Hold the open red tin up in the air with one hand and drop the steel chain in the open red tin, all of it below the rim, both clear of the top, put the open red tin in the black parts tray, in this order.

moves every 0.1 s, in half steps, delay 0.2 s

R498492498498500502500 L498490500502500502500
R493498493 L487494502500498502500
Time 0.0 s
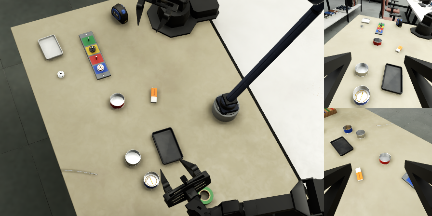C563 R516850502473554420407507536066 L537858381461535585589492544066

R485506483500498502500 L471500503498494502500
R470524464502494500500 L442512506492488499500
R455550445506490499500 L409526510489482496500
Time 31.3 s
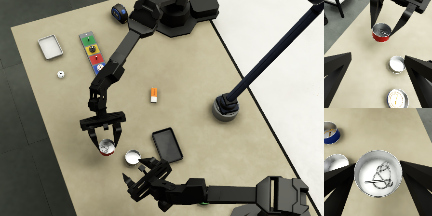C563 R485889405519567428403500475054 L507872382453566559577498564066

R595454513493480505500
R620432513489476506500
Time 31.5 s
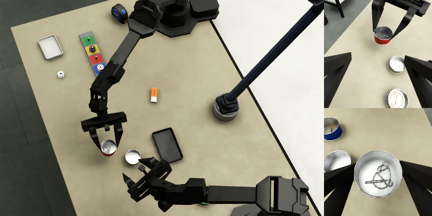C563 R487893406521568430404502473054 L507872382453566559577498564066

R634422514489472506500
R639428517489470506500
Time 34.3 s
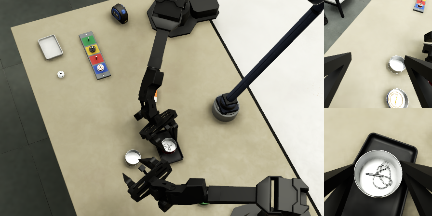C563 R540907415546568443423499437054 L508872382453566559577498564066

R503492505502500500512
R503490505
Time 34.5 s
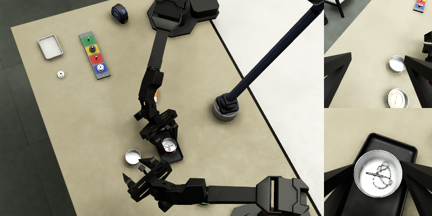C563 R540907415546568443423499437054 L508872382453566559577498564066

R504486503
hold
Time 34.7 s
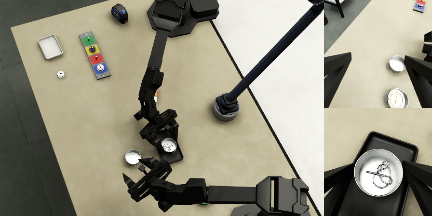C563 R540907415545569444423499437064 L508872382453566559577498564066

R504478499
R502456498496498499500
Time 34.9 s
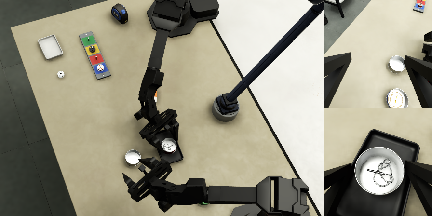C563 R540908415545569444422500437066 L508872382453566559577498564066

R502430500494498499500
R495398505492498499500
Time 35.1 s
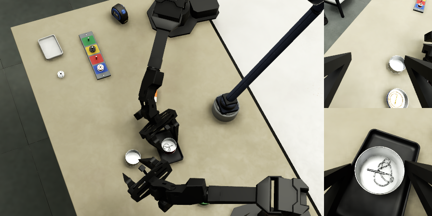C563 R540908415545570444422500437066 L508872382453566559577498564066

R486364508488500498500
R475336514484500499500
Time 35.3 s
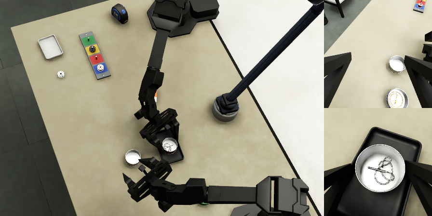C563 R540908416547570446423503436066 L508872382453566559577498564066

R468332523482500499500
R461340536484500499500
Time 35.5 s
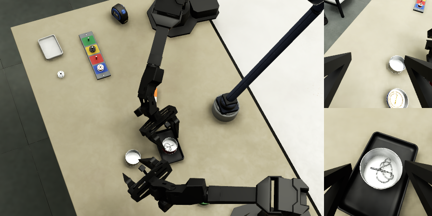C563 R540902417548570446423504436066 L508872382453566559577498564066

R457356545486500500500
R460378544
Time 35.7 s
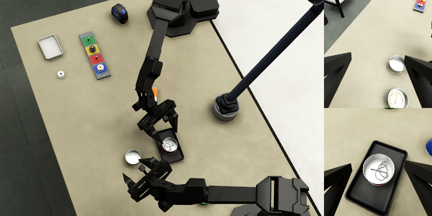C563 R537893419548568445423503436066 L508872382453566559577498564066

R467400537488502500500
R479422525
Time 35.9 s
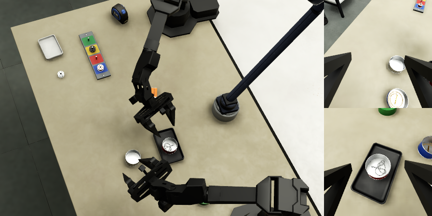C563 R534886422549567444423503436066 L508872382453566559577498564066

hold
R497446508489500502500
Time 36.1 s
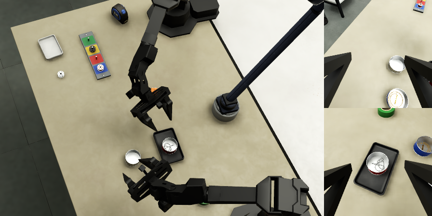C563 R531882425549566443423503436066 L508872382453566559577498564066

hold
hold
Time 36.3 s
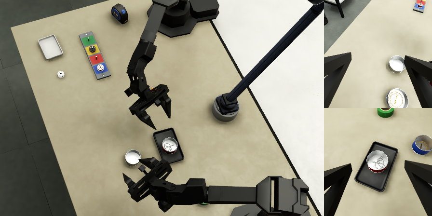C563 R531881426549566443423503437066 L508872382453566559577498564066

R500448502
hold
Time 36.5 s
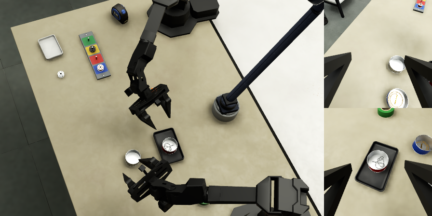C563 R531881426549566443423503436066 L508872382453566559577498564066

hold
hold
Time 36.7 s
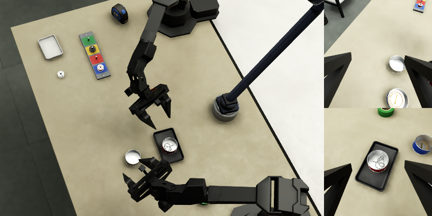C563 R531881426549566443423503436066 L508872382453566559577498564066

hold
hold
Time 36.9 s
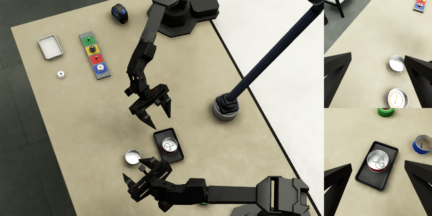C563 R531881426549566443423503436066 L508872382453566559577498564066

hold
hold
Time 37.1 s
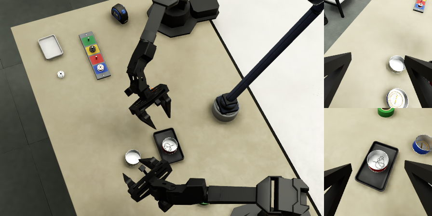C563 R531881426549566443423503436066 L508872382453566559577498564066

done
